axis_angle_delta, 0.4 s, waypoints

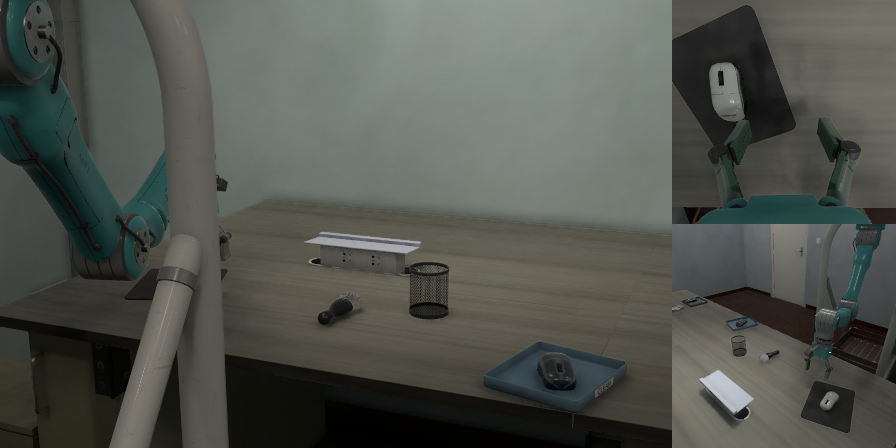R 1008 112 84, 18 -2 -98, -4 -100 1, 83. Camera -604 -766 588, 91 33 -24, 34 -94 -2

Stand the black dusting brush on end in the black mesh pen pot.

position: -4.2 -11.2 0.6; rotation: -0.05 -0.74 -0.67 4.7; gripper: 5.7
